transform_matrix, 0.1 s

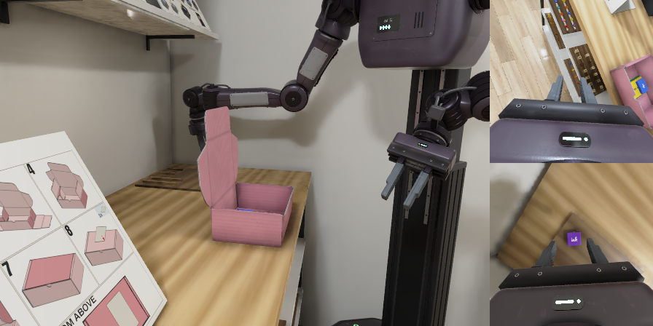R 267 -657 888, -24 3 -97, 15 99 0, 60. L 393 168 933, 64 -6 -77, 17 -96 22, 32. Base. Camera 1051 512 1137, -62 -75 -20, -77 63 2
right matrix: -0.960 0.151 -0.238 0.267 0.147 0.989 0.032 -0.657 0.240 -0.004 -0.971 0.888; gripper: 0.060
left matrix: 0.752 0.173 0.636 0.393 0.275 -0.959 -0.063 0.168 0.599 0.223 -0.769 0.933; gripper: 0.032
base: 0.000 0.000 0.000

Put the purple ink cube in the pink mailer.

right matrix: -0.959 0.155 -0.238 0.267 0.151 0.988 0.033 -0.656 0.240 -0.004 -0.971 0.881
left matrix: 0.752 0.173 0.636 0.393 0.275 -0.960 -0.063 0.168 0.599 0.222 -0.769 0.933
